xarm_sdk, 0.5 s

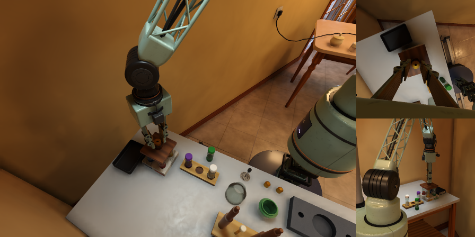R 687 455 174, 0 0 -100, -48 -87 0, 37. Camera 416 755 771, 32 -56 -76, -88 -47 -2
arm.set_servo_cartesian([687.0, 454.8, 173.6, -180.0, 0.0, -29.0])
arm.set_gripper_position(179)

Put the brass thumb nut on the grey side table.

arm.set_servo_cartesian([687.1, 454.8, 173.7, -180.0, 0.0, -77.1])
